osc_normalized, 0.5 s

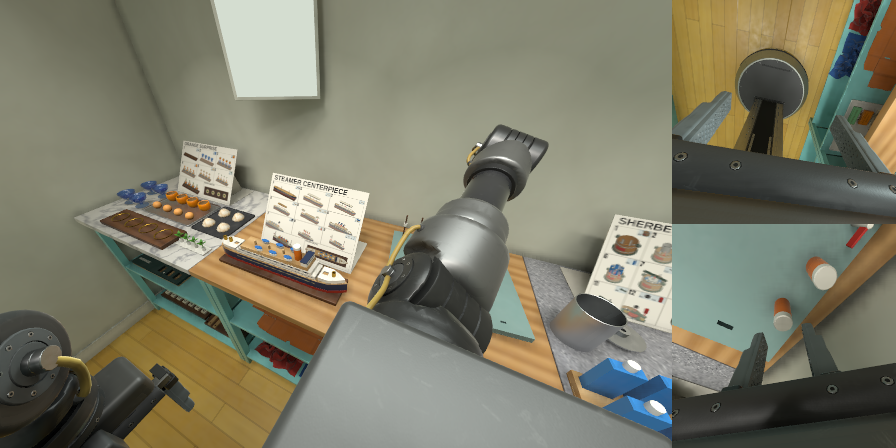R -67 -911 119, -9 -12 -99, 81 -59 0, 39. L 316 -21 269, 0 0 -100, 0 -100 0, 110. Base. Head -63 35. Camera 90 -80 631, 37 -73 -58, -89 -45 0

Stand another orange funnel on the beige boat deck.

[-0.015, -0.015, 0.000, -0.007, 0.003, -0.002, 0.28, 0.000, 0.000, 0.000, 0.000, 0.000, 0.000, -1.00, 0.000, 0.000, 0.000, 0.000, 0.000]
